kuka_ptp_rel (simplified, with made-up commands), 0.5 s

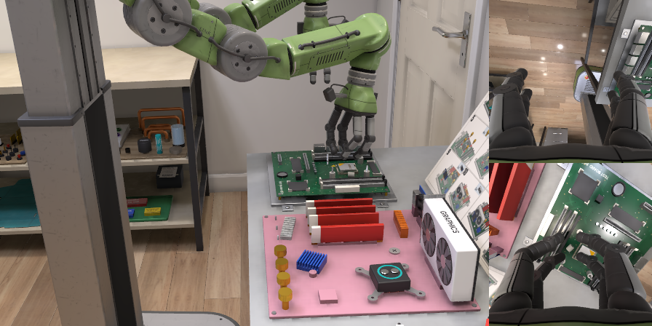R joints -28 21 25 49 122 141 27, 488 7 82, -19 -16 -97, -58 81 -2, 17, tips 18 -17 147, 18 16 147, -18 17 146, -18 -17 147. L joints 24 -17 63 69 65 -154 138, 435 357 168, 0 0 -100, 13 -99 0, 126, tips 18 74 147, 18 -74 147, -18 -74 147, -18 74 147. Torso joints 779. Base. Camera 368 -1186 588, -8 91 -41, 100 7 -4

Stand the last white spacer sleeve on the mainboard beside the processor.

R: PTP_REL {A1 -0.77, A2 -6.57, A3 3.63, A4 5.20, A5 1.67, A6 -6.22, A7 -14.88}
R: GRIP(17.0)
L: PTP_REL {A1 0.00, A2 0.07, A3 -0.05, A4 -0.04, A5 -0.02, A6 0.02, A7 -0.02}
